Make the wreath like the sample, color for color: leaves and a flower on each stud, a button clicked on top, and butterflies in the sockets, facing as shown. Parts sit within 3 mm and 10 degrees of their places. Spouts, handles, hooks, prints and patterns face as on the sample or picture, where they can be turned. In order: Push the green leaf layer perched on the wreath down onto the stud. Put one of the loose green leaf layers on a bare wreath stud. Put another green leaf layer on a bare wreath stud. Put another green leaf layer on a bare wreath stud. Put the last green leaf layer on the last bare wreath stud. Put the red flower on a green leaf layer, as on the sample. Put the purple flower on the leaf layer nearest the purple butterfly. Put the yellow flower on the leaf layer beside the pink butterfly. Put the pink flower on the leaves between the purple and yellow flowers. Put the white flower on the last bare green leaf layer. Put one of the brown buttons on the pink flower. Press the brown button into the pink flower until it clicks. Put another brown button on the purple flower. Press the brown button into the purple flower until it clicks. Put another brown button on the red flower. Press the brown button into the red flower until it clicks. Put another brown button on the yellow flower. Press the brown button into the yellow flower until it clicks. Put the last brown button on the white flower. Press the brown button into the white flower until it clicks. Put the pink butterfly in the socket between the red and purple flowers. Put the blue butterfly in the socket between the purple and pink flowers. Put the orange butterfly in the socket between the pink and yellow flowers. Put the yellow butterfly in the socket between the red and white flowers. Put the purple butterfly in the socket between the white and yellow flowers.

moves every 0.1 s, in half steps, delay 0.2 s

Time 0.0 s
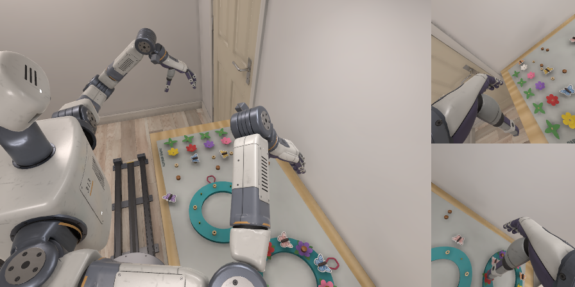C543 R541632364500600500596500528096t515488623i521606624m504606625r487607622l472604602e507613279 L461630475500600500404500472096t515512623i521394624m504394625r487393622l472396602e374633476

hold
Lm500502500
Li498500500m500519499r500511501l500502501
Li496500500m500544485r500542494l502524507
Li495500500m501556462r502564467l506554496
Lm502543456r503553448l507562468
Li498500500m502519467r502525453l504539454
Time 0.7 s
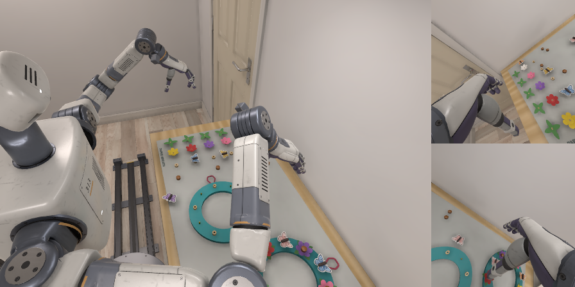C543 R541632364500600500596500528096t515488623i521606624m504606625r487607622l472604602e507613279 L461630475500600500404500472092t515512623i519394624m504414623r487408622l472401605e374633476

Lm501504486l501512464
Lm501501493r500500492l501500485
Lm500500496r500500497l501500497
R500498500 L500498500l501500498
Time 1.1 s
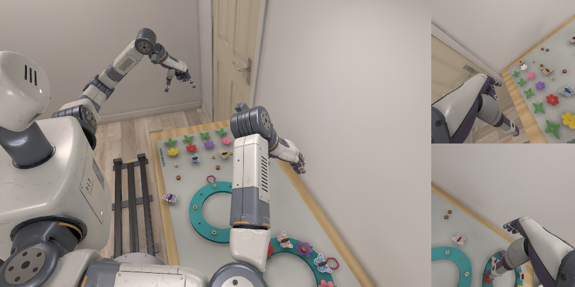C543 R541632364500600500596500528096t515488623i521606624m504606625r487607622l472604602e507613279 L461630475500600500404500472072t515512623i516395624m506456578r490460569l478461564e374633476

R500490500e500490500 L500490500e500490500
R500480500e500480500 L500480500l500500498e500480500
R500470500e500470500 L500470500l500500498e500470500
R500462500e500462500 L500462500e500462500
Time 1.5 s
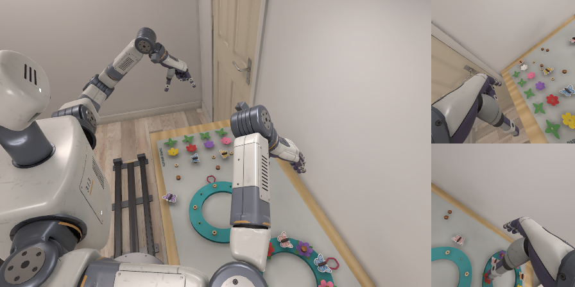C543 R541630364500600500596500528096t515488623i521606624m504606625r487607622l472604602e507613279 L461629475500600500404500472072t515512623i516395624m506456575r490460566l479461562e374632476

R500454500e500454500 L500454500e500454500
R500444500e499448502 L500444500e499444502
R500446500e499450502 L500446500e499446502
R500452500e500454500 L500452500e499450502
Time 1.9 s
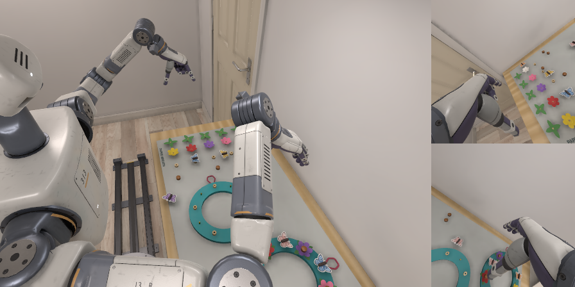C543 R541622364500600500596500528096t515488623i521606624m504606625r487607622l472604602e507605279 L461621475500600500404500472072t515512623i516395624m506456575r490460566l478461560e374625476

R500458500e500458500 L500458500e500458500
R500460500e500460500 L500460500e500460500
R500458500e500460500 L500458500e500460500
R500458500e500460500 L500458500e500460500
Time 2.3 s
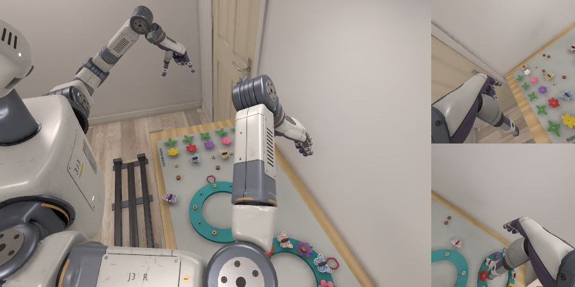C543 R541613364500600500596500528096t515488623i521606624m504606625r487607622l472604602e507596279 L461611475500600500404500472072t515512623i516395624m506456575r490460566l478461560e374615477

R500460500e500458500 L500460500e500460500
R500464500e501462498 L500464500e500464500
R500466500e501466498 L500466500e500466500
R500464500e500464500 L500462500e500464500
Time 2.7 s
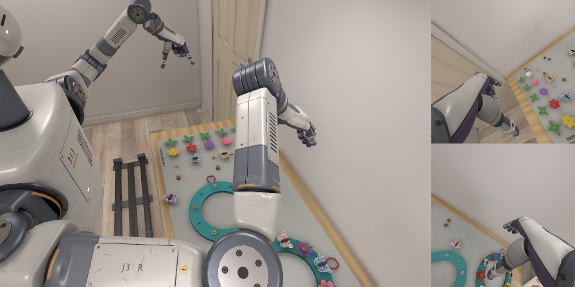C543 R541605364500600500596500528096t515488623i521606624m504606625r487607622l472604602e507588279 L461604475500600500404500472072t515512623i516395624m506456575r490460566l478461560e374607477

R500460500e500462500 L500460500e500460500
R500462500e500460500 L500462500e500462500
R500462500e500462500 L500462500e500462500
R500462500e500462500 L500462500e500462500
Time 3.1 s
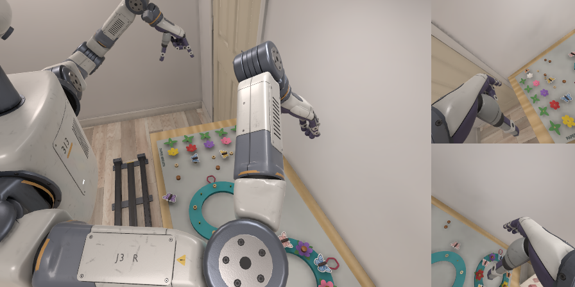C543 R541597364500600500596500528096t515488623i521606624m504606625r487607622l472604602e507580279 L461595475500600500404500472072t515512623i516395624m506456575r490460566l478461560e374599477

R500462500e500462500 L500462500e500462500
R500462500e500462500 L500464500e500464500
R500466500e500464500 L500466500e500466500
R500464500e500466500 L500464500e500464500
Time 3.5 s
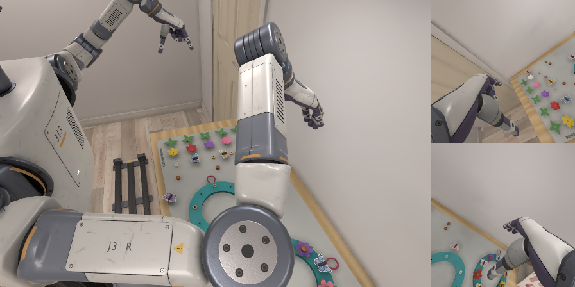C543 R541590364500600500596500528096t515488623i521606624m504606625r487607622l472604602e507573279 L461588475500600500404500472072t515512623i516395624m506456575r490460566l478461560e374592477

R500464500e500466500 L500464500e500464500
R500464500e500464500 L500464500e500464500
R500466500e500464500 L500466500e500466500
R500468500e500466500 L500468500e500468500
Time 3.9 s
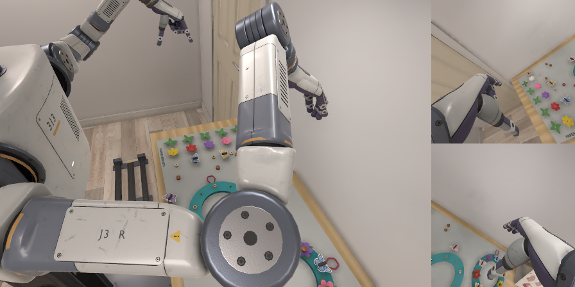C543 R541583364500600500596500528096t515488623i521606624m504606625r487607622l472604602e507566279 L461581475500600500404500472072t515512623i516395624m506456575r490460566l478461560e374585477

R500468500e500468500 L500468500e501470498
R500462500e500462500 L500462500e501462498
R500456500e501456498 L500456500e501456498
R500458500e501454498 L500458500e501458498
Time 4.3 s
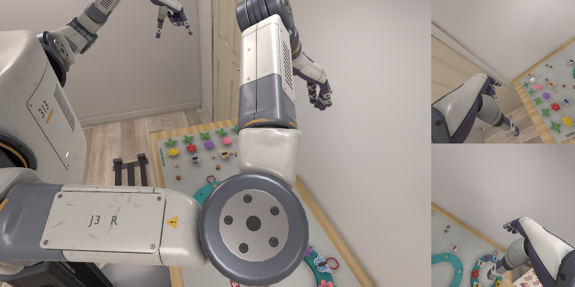C543 R541577364500600500596500528096t515488623i521606624m504606625r487607622l472604602e507559279 L461575475500600500404500472072t515512623i516395624m506456575r490460566l478461560e374578477

R501466498e501460498 L500466500e501466498
R500476500e501472498 L500476500e501476498
R500486500 L500486500
hold
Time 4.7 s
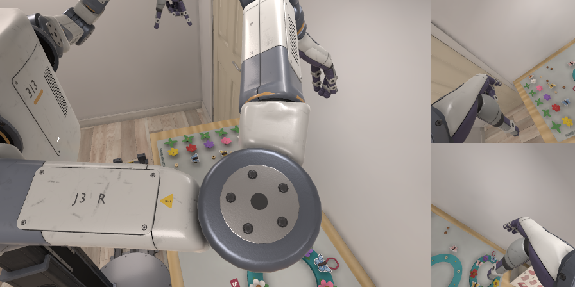C543 R541568364500600500596500528096t515488623i521606624m504606625r487607622l472604602e507551279 L461567475500600500404500472072t515512623i516395624m506456575r490460566l478461560e374570476

hold
hold
hold
hold
B500504494
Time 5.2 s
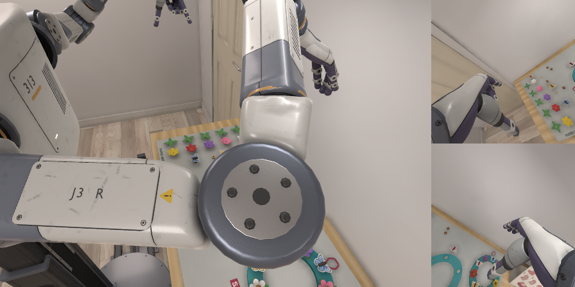C543 R541567364500600500596500528096t515488623i521606624m504606625r487607622l472604602e507549279 L461566475500600500404500472072t515512623i516395624m506456575r490460566l478461560e374569476

B500512482
B500522468
B499530455
B498538444
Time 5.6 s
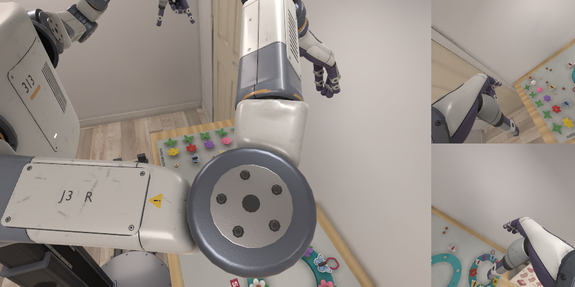C543 R541567361500600501597500525096t515488623i521606624m504606625r487607622l472604602e505549278 L465565475500600500403500475072t515512623i516395624m506456575r490460566l478461560e377569479

B496545435
B494548430
B491550426
B487550426
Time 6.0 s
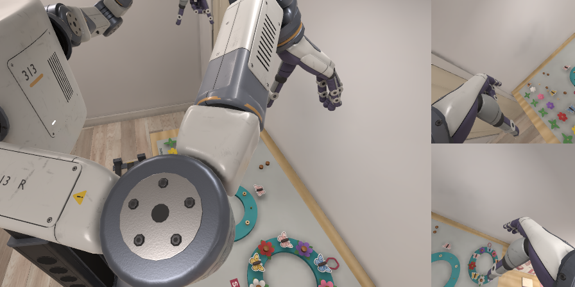C543 R538567351500600500600500508096t515488623i521606624m504606625r487607622l472604602e490549276 L483566477500600500400500493072t515512623i516395624m506456575r490460566l478461560e395568494

B485548426
B484544431
B484538439
B485532448
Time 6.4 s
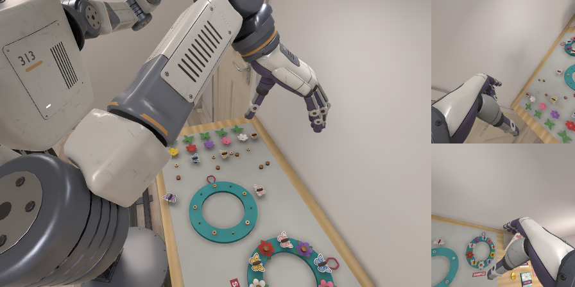C543 R527567338500600500599500485096t515488623i521606624m504606625r487607622l472604602e463549275 L501566473500600500401500515072t515512623i516395624m506456575r490460566l478461560e420568509

B487524458
B490515472
B495507486
hold
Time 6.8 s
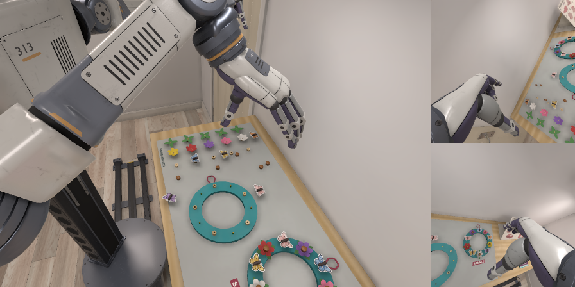C543 R516567331500600500596500471096t515488623i521606624m504606625r487607622l472604602e442549278 L510566468500600500404500529072t515512623i516395624m506456575r490460566l478461560e437568516

hold
hold
hold
hold
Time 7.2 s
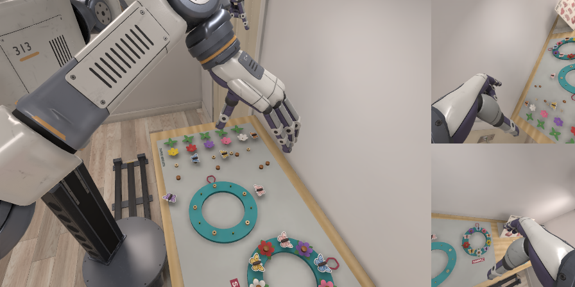C543 R515567329500600500595500470096t515488623i521606624m504606625r487607622l472604602e439549279 L511565467500600500405500531072t515512623i516395624m506456575r490460566l478461560e439569516

hold
hold
L501500498
hold
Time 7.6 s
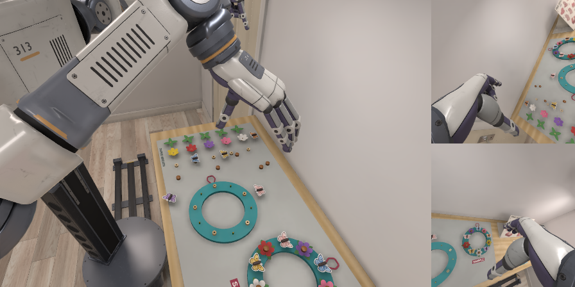C543 R514567330500600500595500470096t515488623i521606624m504606625r487607622l472604602e439549279 L511565467500600500405500530072t515512623i516395624m506456575r490460566l478461560e439569516

hold
R496500499 L499504502t500499500i500501500
R478500491500502500500 L499524504500498500500t500488501i499511501
R454500479500504500500 L496550507500496500500
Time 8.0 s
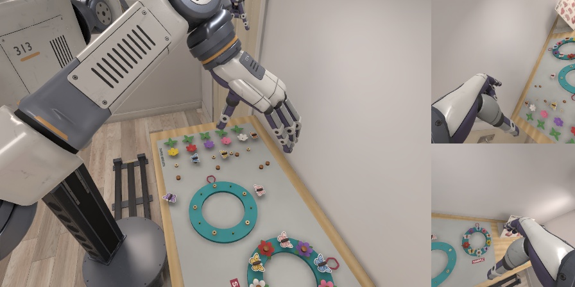C543 R515567329500600500595500470096t515488623i521606624m504606625r487607622l472604602e439549279 L511566467500600500405500531072t515512623i516395624m506456575r490460566l478461560e439569516

R428500464500508500500 L495578509500490500500t500487500i500515496
R408500454500510500500 L494600511500486500500t500489494i500514489
R396498450500512500500e430494437 L494610513500482500500t500487487i501515483
R389498447500514500500e416476435 L491614514502478501500t501488484i501511487
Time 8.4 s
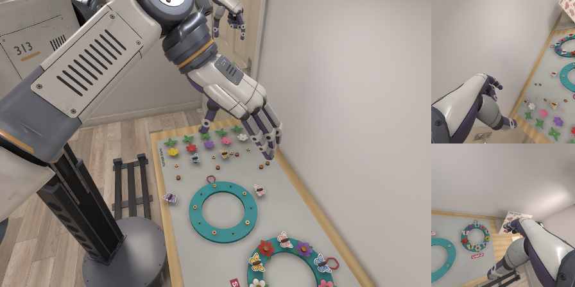C543 R507567326500600500594500467096t515488623i521606624m504606625r487607622l472604602e434550273 L511574468500600500404500528053t515500624i515407624m506456575r490460566l478461560e438579514

R389498447499516502500e407464436 L491612514502476501500t501490487i501508493
R389500447499516502500e405472444 L493612515500474500500i500503498
R393500449501514503500 L495614515500474500500i500503500
R403500454501512503500 L495614515502472501500i500501500
